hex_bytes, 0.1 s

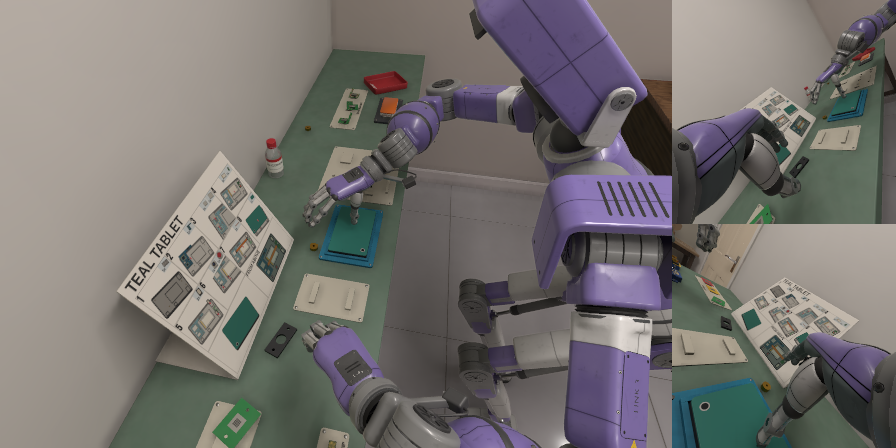R -21 644 632, -35 92 -17, -83 -39 -40, 96, tips 17 -15 122, 21 104 125, 4 106 125, -12 106 122. L -11 567 260, -22 91 35, 48 41 -77, 51, tips 16 -14 125, 21 -80 125, 4 -80 125, -12 -80 122. Base. Camera 714, -2 72 69, 100 2 0

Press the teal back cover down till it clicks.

7887DD6DD7F8826793000800800800800800800800800800800800800800800800800800800761800800800800800800800800800800800800800800800
